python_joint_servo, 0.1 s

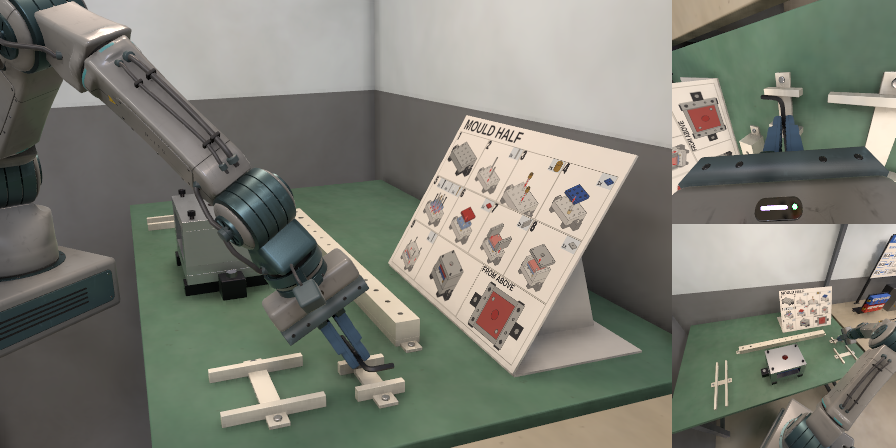R joints 109 49 20 85 19 33 -162, 74 -658 889, 38 -32 -87, -66 56 -50, 5. Torso joints 508. Base. Camera -532 -1006 1263, 82 50 -29, 51 -86 -3
arm.servo_j([1.909, 0.852, 0.343, 1.478, 0.329, 0.578, -2.835])
arm.gripper.move(0.005)
torso.move(0.508)
base.move(0.000, 0.000, 0.000)

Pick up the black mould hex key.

arm.servo_j([1.897, 0.753, 0.364, 1.555, 0.225, 0.582, -2.768])
arm.gripper.move(0.000)
